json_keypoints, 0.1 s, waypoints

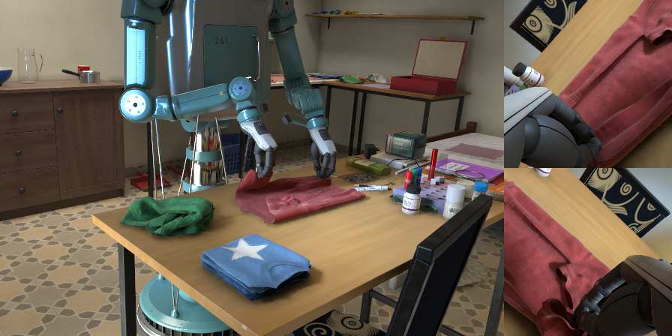R 354 -69 74, -11 1 -99, 99 -7 -11, 0, tips 15 49 120, 20 54 125, 5 55 125. L 372 149 34, -12 1 -99, -99 12 12, 0, tips 15 -49 120, 20 -54 125, 5 -51 123. Base. Camera 1250 -905 440, -72 64 -28, 66 75 4
{"right": {"points": [367.3, -70.1, 192.9, 344.0, -68.5, 74.7, 363.8, -69.9, 72.5], "thumb": [15.1, 48.8, 120.4], "index": [20.4, 54.4, 124.6], "middle": [4.8, 55.3, 124.9]}, "left": {"points": [386.2, 147.0, 153.3, 362.5, 149.9, 35.3, 382.3, 147.5, 33.0], "thumb": [14.6, -49.2, 120.4], "index": [20.1, -54.4, 124.9], "middle": [4.6, -51.2, 123.0]}, "base": [0.0, 0.0, 0.000]}

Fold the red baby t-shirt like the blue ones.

{"right": {"points": [391.8, -70.6, 198.0, 366.0, -69.0, 80.4, 385.8, -69.7, 77.8], "thumb": [18.4, 67.5, 110.3], "index": [20.1, 37.1, 116.1], "middle": [5.1, 46.4, 120.4]}, "left": {"points": [398.4, 147.8, 154.5, 369.4, 150.8, 37.7, 389.0, 148.8, 34.5], "thumb": [18.5, -68.1, 110.3], "index": [20.1, -35.8, 115.8], "middle": [4.9, -45.6, 120.0]}, "base": [0.1, -0.3, -0.001]}
